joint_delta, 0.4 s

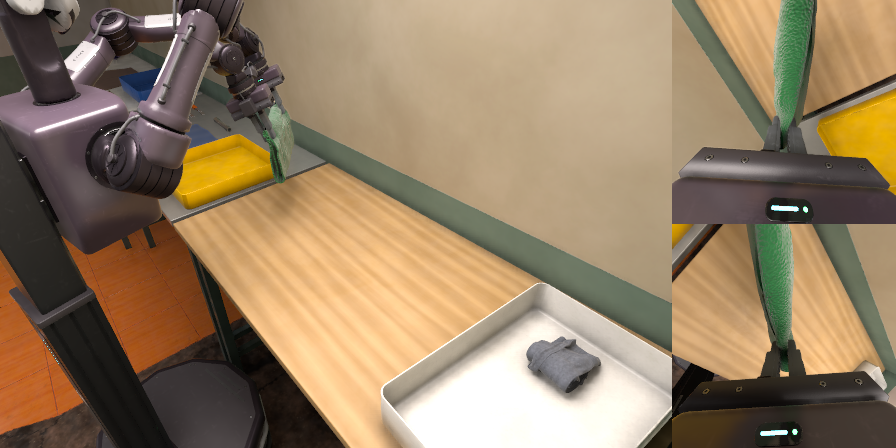R joints 143 7 -124 103 -73 33 135, 478 -86 275, 21 -27 -94, 56 -75 34, 10. L joints 120 15 -113 70 -63 31 9, 630 28 275, 21 -28 -94, -56 75 -35, 8. Torso joints 694. Base. Camera -219 -917 708, 62 55 -57, 63 -78 -6

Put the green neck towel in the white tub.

R500508498506501497502495 L499493499494501500498496 B506480471
